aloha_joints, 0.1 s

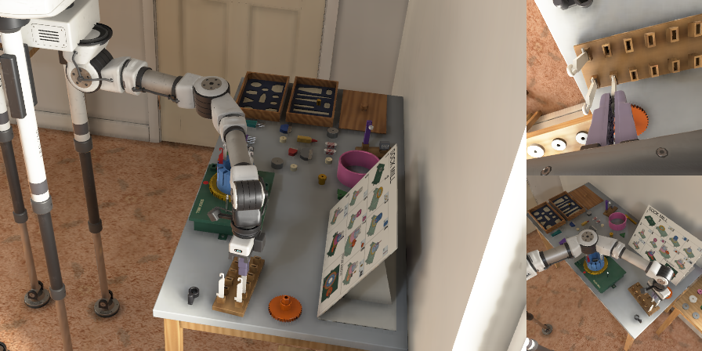R joints 6 91 99 65 85 82 -65, 750 -397 111, 0 -1 -100, 10 100 -1, 4. Torso joints 673. Base. Camera 937 -1577 1272, -10 80 -59, 98 17 5
[0.103, 1.595, 1.723, 1.128, 1.482, 1.439, -1.126, 0.03, 0.673, 0.000, 0.000, 0.000]

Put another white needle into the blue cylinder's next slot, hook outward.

[0.031, 1.644, 1.701, 1.233, 1.457, 1.467, -1.253, 0.00, 0.673, 0.000, 0.000, 0.000]
